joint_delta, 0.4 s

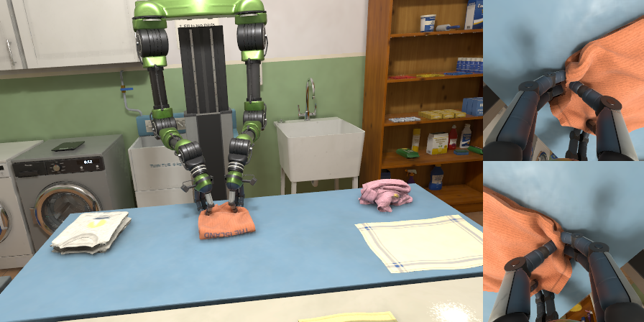R joints -19 -2 92 8 -50 167, 488 -65 872, 1 0 -100, -87 -49 -1, 3, tips 0 -16 144, 12 2 146, -12 5 146. L joints -20 -1 91 8 -50 168, 492 58 873, 1 0 -100, 87 -49 1, 3, tips 0 16 144, 12 -3 147, -12 -5 146. Torso joints 768. Base. Camera 1710 -66 1458, -94 12 -31, 14 99 -6

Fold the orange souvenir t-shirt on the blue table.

R502503523497472502497t500525487i500480489m500479489 L505501527500471499497t500474487i500524486m500519490 B500500500
